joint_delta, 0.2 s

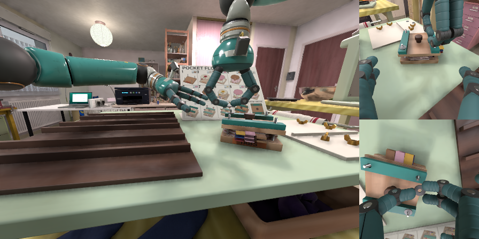R joints 130 57 -87 102 106 -84 -16, 496 -85 886, -1 -1 -100, 4 100 -1, 9, tips 0 -14 129, 12 12 131, -12 12 130. L joints 95 47 -54 69 -44 74 -172, 561 -9 887, -31 -85 -43, -93 37 -7, 126, tips 0 79 143, 12 -77 144, -12 -77 144. Torso joints 351. Base. Camera 184 9 924, 97 9 -23, 9 -100 0

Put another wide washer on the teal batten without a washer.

R497497500500498504502491t500502498i500497498m500498499 L500500500501500500500499t500500500i500500500m500500500 B500500500
